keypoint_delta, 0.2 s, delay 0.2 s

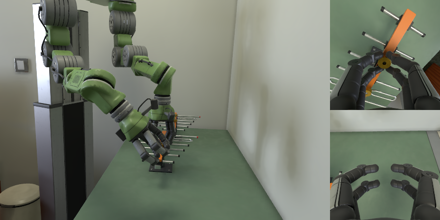R 8 267 676, 70 71 -3, -4 0 -100, 22, tips 19 -19 131, 18 19 131, -18 19 131, -18 -19 131. L -4 322 937, 0 100 0, -92 0 -38, 5, tips 19 9 148, 18 -12 147, -18 -12 147, -18 9 148. Base. Camera 444, 1 20 98, 100 -4 0

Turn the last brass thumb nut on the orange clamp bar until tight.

R500500500501500505500500496t500499500i500500500m500500500r500500500 L501500500503501504495501499t500487493i500521492m500518492r500483491 B500500500
